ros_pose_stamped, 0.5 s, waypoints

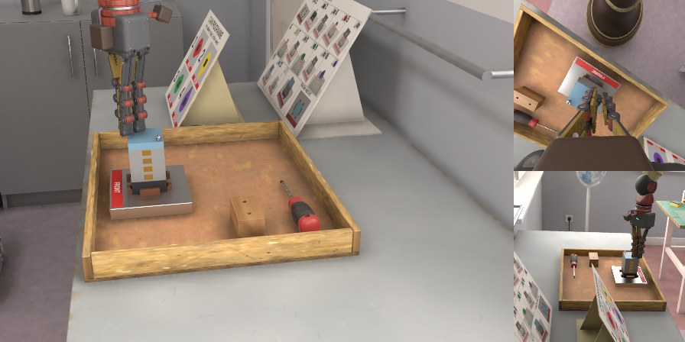R 462 207 135, 0 0 -100, -68 73 0, 8. Base. Camera 616 -842 494, 5 92 -40, 100 -5 0
pose: {position: {x: 0.4623, y: 0.2074, z: 0.1349}, orientation: {x: 0.367, y: -0.930, z: 0.000, w: 0.001}}
gripper: {position: 0.0083}
base: {forward: 0.0000, left: 0.0000, turn_left: 0.000}

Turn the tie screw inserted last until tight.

pose: {position: {x: 0.4679, y: 0.2055, z: 0.1375}, orientation: {x: 0.777, y: -0.630, z: 0.001, w: 0.001}}
gripper: {position: 0.0157}
base: {forward: 0.0001, left: 0.0002, turn_left: 0.000}
